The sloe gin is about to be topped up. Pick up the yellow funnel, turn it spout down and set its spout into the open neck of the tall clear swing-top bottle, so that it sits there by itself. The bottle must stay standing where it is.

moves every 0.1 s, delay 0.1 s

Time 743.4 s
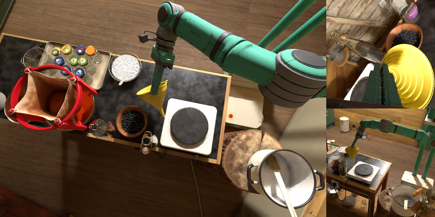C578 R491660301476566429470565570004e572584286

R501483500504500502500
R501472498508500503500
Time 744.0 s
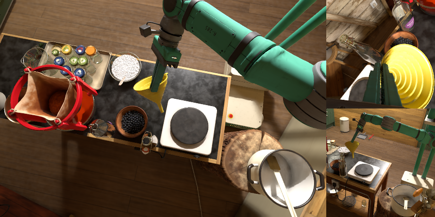C578 R492642299470576443466548581004e578573273

R503459480517500507500e527487451
R502461475516499508500e527499449
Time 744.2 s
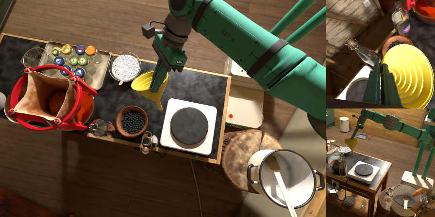C578 R493633295466581453464535586004e583567263

R501463471516499508500e529501451
R501464467516500507500
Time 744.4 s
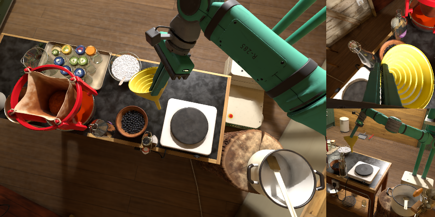C578 R493623288460585465461519590004e592566247

R501466465516501507500
R500469462516500507500
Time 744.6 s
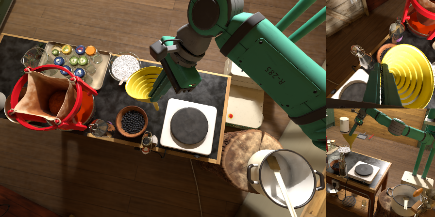C578 R493615281456586476461506592004e599566237

R499472460515500507500
R499475457515500507500
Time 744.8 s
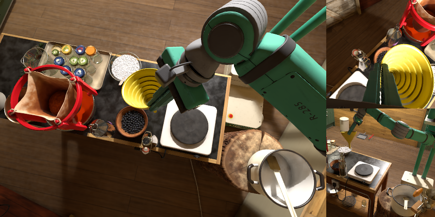C578 R493609272452586486461493592004e606567229

R498478455514500507500
R498483453513500507500
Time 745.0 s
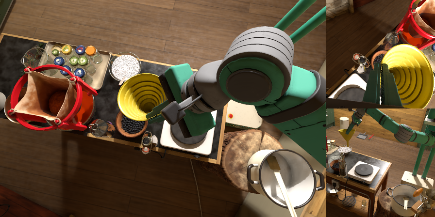C578 R493604262447585495461481590004e612570222

R497489453512500506500
R497496453510500505500e517524480
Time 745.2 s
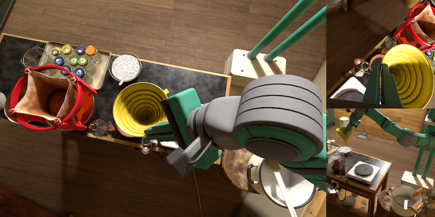C578 R492601252444583503463471588004e617574217

R497505458507500503500e512524485
R498514468
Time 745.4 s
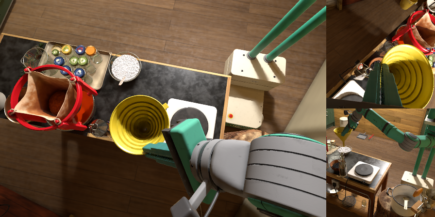C578 R491601245442581507463466587004e619577215

R499517480
R499516491
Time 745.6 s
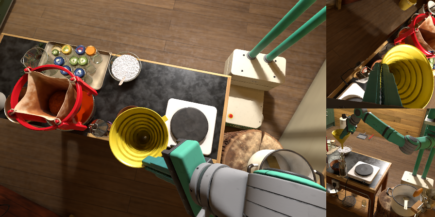C578 R491606238442581508463465586004e621582212

R500511497500500501500
hold
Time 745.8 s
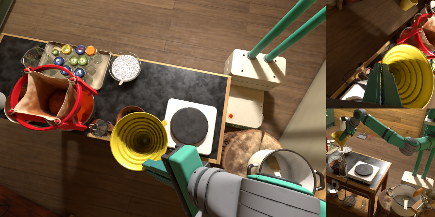C578 R491608237441581508463465586004e621583212

hold
R500500500
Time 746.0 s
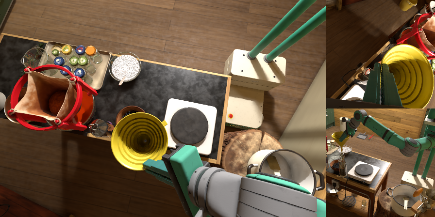C578 R491609237441580508464464586004e622584211

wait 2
R500503499
R500507498
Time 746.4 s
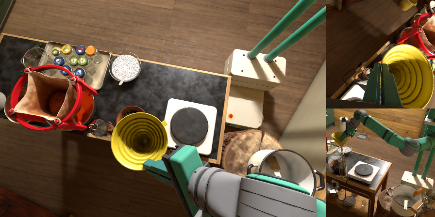C578 R491609237441580508464464586004e622584211

R500509498
R500509498
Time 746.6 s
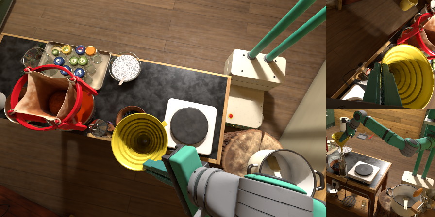C578 R491611237441580508464464586004e622586211

R500509499
R501510500
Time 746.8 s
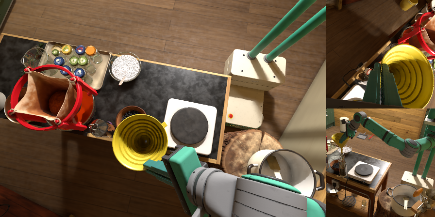C578 R491613236441580508464464586004e622587210

R500513501
R500515501
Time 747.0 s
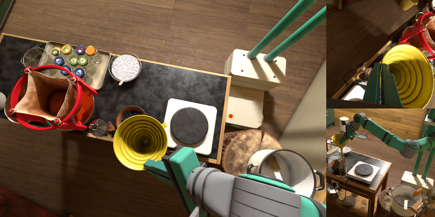C578 R491615236441580508464464586004e622587210

R500517501
R500518500
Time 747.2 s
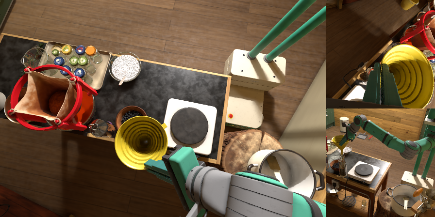C578 R491619236441580508463464586004e623590209

R499517501
R500515501499500499500
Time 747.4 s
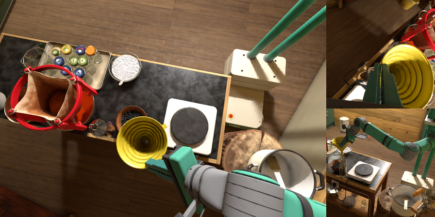C578 R491623237441580508464464586004e623592209

R500511501
R500507500500500500500
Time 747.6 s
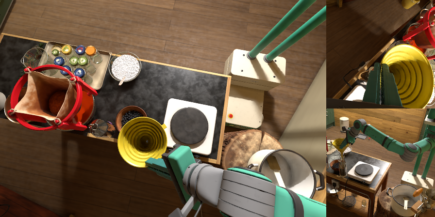C578 R491626237442581508464465586004e623593209

hold
R501501499
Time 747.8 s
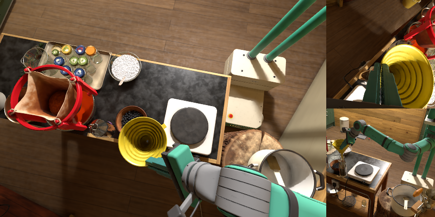C578 R490627237441580508464465586004e623594208

hold
hold
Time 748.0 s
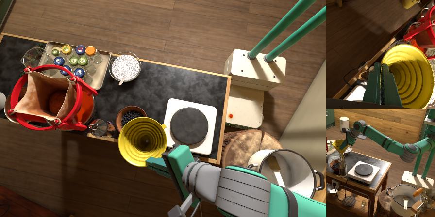C578 R490627237441580508464465586004e623594208

R501501499500500500536
hold
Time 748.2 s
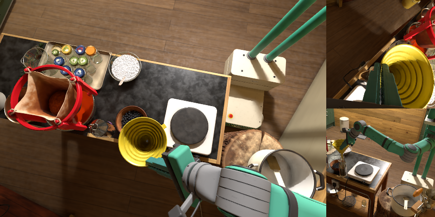C578 R491627237441580508464465586004e624594208

hold
hold
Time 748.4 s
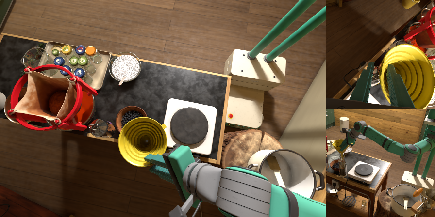C578 R491627237441580508464464586040e624594208

R502495499
R505487498
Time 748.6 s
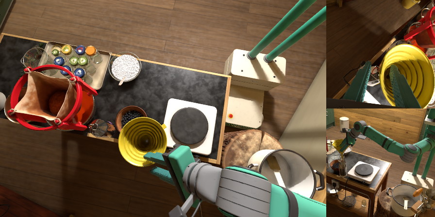C578 R491627237441580508464465586040e624594208

R510476495
R514465493
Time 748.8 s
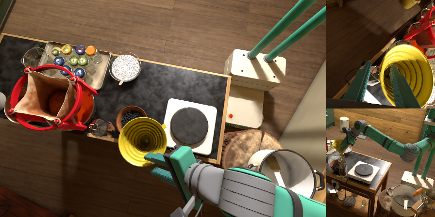C578 R492624236441580508464465586040e626591208

R517460491
R517461491
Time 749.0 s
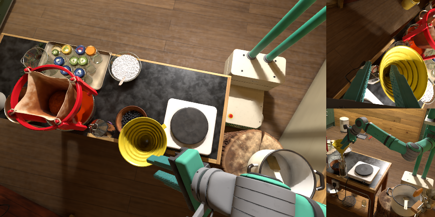C578 R495618235441580508464465586040e627589207

R514467492500500499500e507485500
R509476496
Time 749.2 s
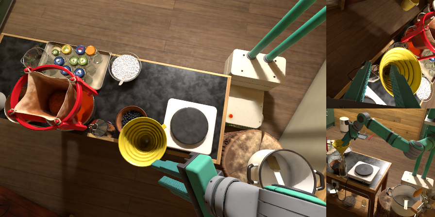C578 R499607232441580508464465586040e630583206

R505487500
R503494498
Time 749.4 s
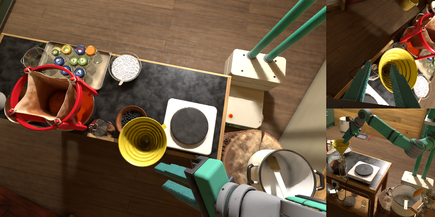C578 R500604232441581508464465586040e630582207

hold
R500500497
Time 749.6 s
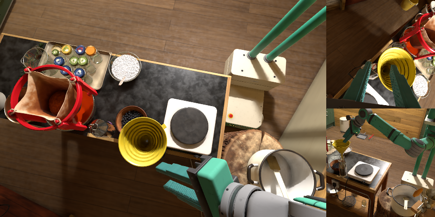C578 R501602232441581508464465586040e631581207

hold
hold
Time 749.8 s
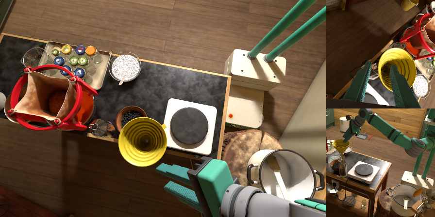C578 R501602231441581508464465586040e631581207

hold
hold
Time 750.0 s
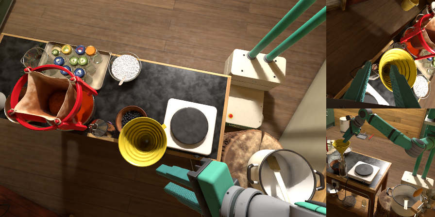C578 R501602231441581508463465586040e631581207

hold
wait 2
R500500502
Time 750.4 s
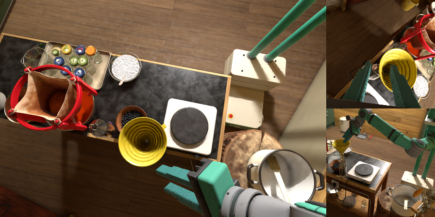C578 R501602231441581508463465586040e631581207

hold
hold
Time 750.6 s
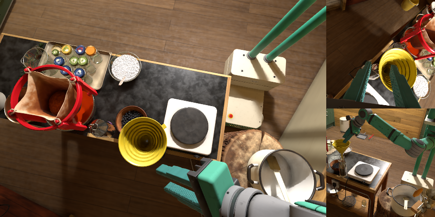C578 R501602231441581508464465586040e631581207

hold
hold
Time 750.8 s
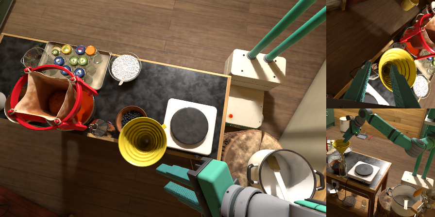C578 R501602231441581508464465586040e631581207

hold
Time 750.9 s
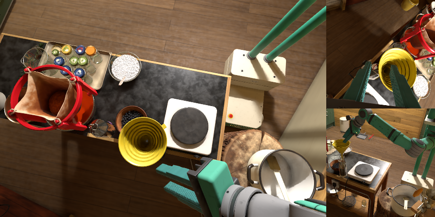C578 R501602231441581508464465586040e631581207

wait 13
R500500500
done
